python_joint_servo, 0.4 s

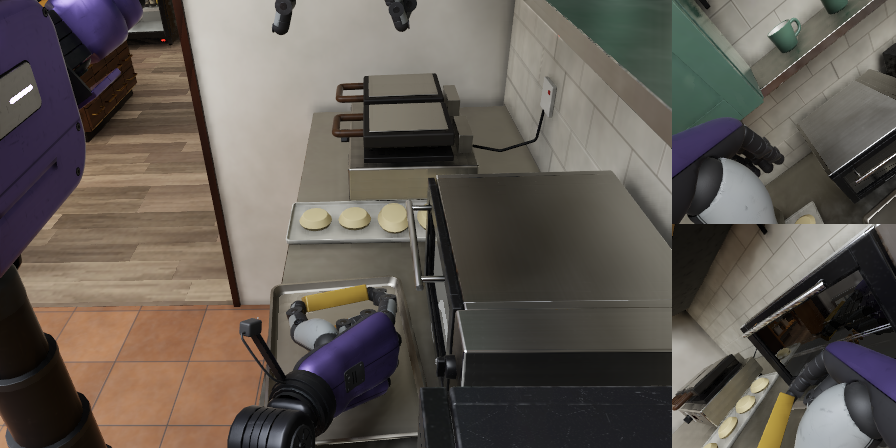R joints 46 43 -77 116 -142 10 -86, 574 80 102, -26 92 -28, 96 27 0, 71, tips 26 15 218, 26 147 219, 11 79 109, -18 75 99, -39 73 89. L joints 122 54 -77 122 91 -99 68, 593 300 531, 0 1 -100, -100 0 0, 168, tips 26 19 216, 37 -182 218, 7 -183 219, -22 -184 213, -49 -181 180. Torso joints 546. Camera 638 -681 774, -6 83 -55, 100 4 -5
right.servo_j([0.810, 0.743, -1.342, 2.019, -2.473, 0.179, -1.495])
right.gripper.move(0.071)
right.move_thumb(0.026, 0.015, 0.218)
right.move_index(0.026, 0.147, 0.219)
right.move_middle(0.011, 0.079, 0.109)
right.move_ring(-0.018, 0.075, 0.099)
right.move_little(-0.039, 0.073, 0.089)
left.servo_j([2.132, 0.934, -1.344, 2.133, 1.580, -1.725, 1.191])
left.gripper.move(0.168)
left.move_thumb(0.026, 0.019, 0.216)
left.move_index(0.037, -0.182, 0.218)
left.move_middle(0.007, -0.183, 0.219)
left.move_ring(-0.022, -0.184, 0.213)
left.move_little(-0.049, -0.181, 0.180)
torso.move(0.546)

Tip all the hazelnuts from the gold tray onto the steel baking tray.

right.servo_j([1.004, 0.740, -1.277, 2.212, -2.363, 0.668, -1.556])
right.gripper.move(0.056)
right.move_thumb(0.027, 0.025, 0.218)
right.move_index(0.027, 0.137, 0.219)
right.move_ring(-0.018, 0.075, 0.098)
right.move_little(-0.038, 0.072, 0.089)
left.servo_j([2.132, 0.934, -1.344, 2.132, 1.580, -1.725, 1.190])
